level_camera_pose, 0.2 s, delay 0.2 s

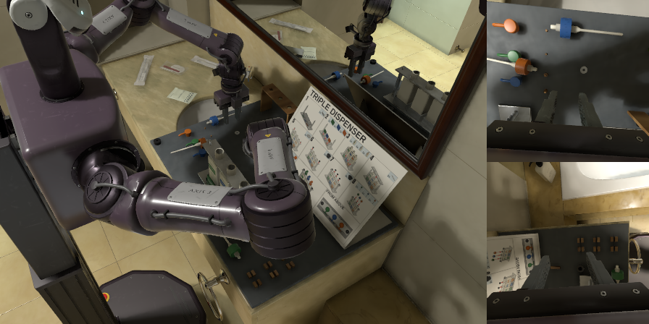R 132 851 588, 30 95 -5, -83 24 -51, 58. L -31 957 1094, 0 100 0, 86 1 50, 34. Base. Camera 1080, 1 73 68, 100 -1 0
R533713397530595495417524449058 L492739523500600500586501550034 B500500500

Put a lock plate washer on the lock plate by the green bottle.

L497752534500600500586500550034
